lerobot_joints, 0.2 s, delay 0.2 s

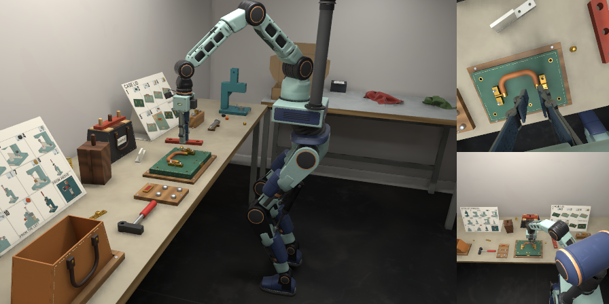R joints -53 46 -9 88 8 47 38, 411 407 115, 0 0 -100, 6 -100 0, 24. Torso joints 367. Base. Camera -230 1827 638, 28 -89 -35, -95 -31 4
{"j1.pos": -53.1, "j2.pos": 45.5, "j3.pos": -8.9, "j4.pos": 88.4, "j5.pos": 8.5, "j6.pos": 46.7, "j7.pos": 37.7, "grip.pos": 17, "t1.pos": 366.7, "forward.pos": 0.0, "left.pos": 0.0, "turn_left.pos": 0.0}

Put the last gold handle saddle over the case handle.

{"j1.pos": -53.1, "j2.pos": 45.5, "j3.pos": -8.9, "j4.pos": 88.3, "j5.pos": 8.5, "j6.pos": 46.7, "j7.pos": 37.7, "grip.pos": 17, "t1.pos": 366.7, "forward.pos": 6.8, "left.pos": 44.8, "turn_left.pos": 0.1}
